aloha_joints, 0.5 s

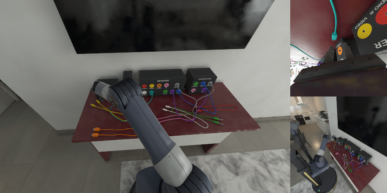R joints -36 64 50 -43 69 102, 646 252 57, 42 -48 -77, 75 66 0, 33. Torso joints 403. Base. Head -6 46. Camera 22 147 676, 69 -7 -72, -10 -100 0
[-0.631, 1.112, 0.874, -0.755, 1.203, 1.783, 0.30, 0.403, 0.000, 0.000, 0.000, -0.100, 0.798]

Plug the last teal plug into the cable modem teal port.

[-0.630, 1.176, 0.825, -0.741, 1.256, 1.864, 0.30, 0.403, 0.000, 0.000, 0.000, -0.099, 0.798]
